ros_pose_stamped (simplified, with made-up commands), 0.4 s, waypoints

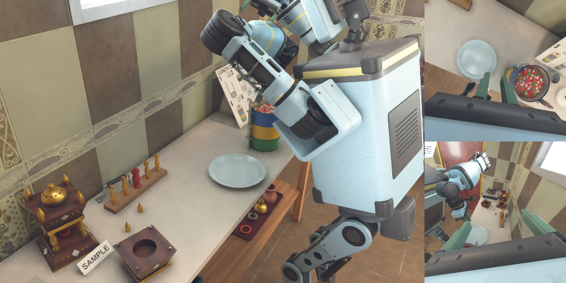R 529 -108 546, -21 94 -27, 87 31 40, 110. L 357 56 301, 33 13 -93, 41 -91 2, 24. Base. Camera -364 1048 846, 60 -61 -52, -71 -70 0
right_pose: {position: {x: 0.5290, y: -0.1079, z: 0.5462}, orientation: {x: -0.355, y: -0.712, z: -0.470, w: 0.383}}
right_gripper: {position: 0.1100}
left_pose: {position: {x: 0.3571, y: 0.0561, z: 0.3012}, orientation: {x: -0.961, y: -0.208, z: -0.178, w: 0.031}}
left_gripper: {position: 0.0243}
base: {forward: 0.0000, left: 0.0000, turn_left: 0.000}

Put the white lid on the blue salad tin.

right_pose: {position: {x: 0.5291, y: -0.1323, z: 0.5285}, orientation: {x: -0.399, y: -0.709, z: -0.439, w: 0.382}}
right_gripper: {position: 0.0614}
left_pose: {position: {x: 0.3724, y: 0.0880, z: 0.2994}, orientation: {x: -0.955, y: -0.237, z: -0.178, w: 0.026}}
base: {forward: 0.0000, left: 0.0001, turn_left: 0.000}
